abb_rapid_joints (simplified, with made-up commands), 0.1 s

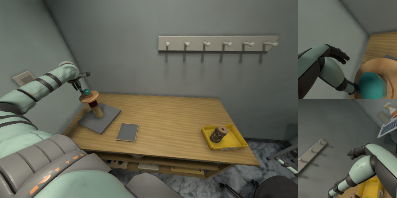R joints -13 25 4 131 30 -23 106, 429 -270 309, 68 72 11, 73 -68 -4, 81, tips 13 -10 103, 18 89 104, 3 90 105. L joints -26 83 32 86 80 -96 100, 277 741 280, 0 0 -100, -10 -100 0, 61, tips 8 -2 104, 18 -76 106, 3 -75 106. Torso joints 340. Base. Head 33 40. Camera 82 49 677, 62 42 -67, 54 -84 -2
T_ROB_R: MoveAbsJ [-12.9,25.3,3.8,130.5,29.6,-22.8,105.9], v10, fine, tool0;
T_ROB_R: g_MoveTo 80.6;
T_ROB_R: Set_thumb [12.6,-10.3,103.3];
T_ROB_R: Set_index [17.8,89.0,104.3];
T_ROB_R: Set_middle [3.4,89.6,105.3];
T_ROB_L: MoveAbsJ [-26.3,83.0,31.5,85.5,80.1,-96.4,100.0], v10, fine, tool0;
T_ROB_L: g_MoveTo 61.2;
T_ROB_L: Set_thumb [7.6,-1.8,103.7];
T_ROB_L: Set_index [17.5,-75.9,105.7];
T_ROB_L: Set_middle [3.0,-75.4,105.6];
Set_torso [339.6];
Set_base [0.0,0.0,0.0];
Set_head [33.0,40.1];

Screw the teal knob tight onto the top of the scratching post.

T_ROB_R: MoveAbsJ [-12.8,25.3,3.9,130.5,29.6,-22.8,105.9], v10, fine, tool0;
T_ROB_L: MoveAbsJ [-25.8,83.3,30.8,85.2,80.1,-96.3,100.2], v30, fine, tool0;
T_ROB_L: g_MoveTo 56.6;
T_ROB_L: Set_thumb [13.6,-6.8,104.7];
T_ROB_L: Set_index [17.5,-76.1,105.7];
T_ROB_L: Set_middle [3.0,-75.6,105.6];
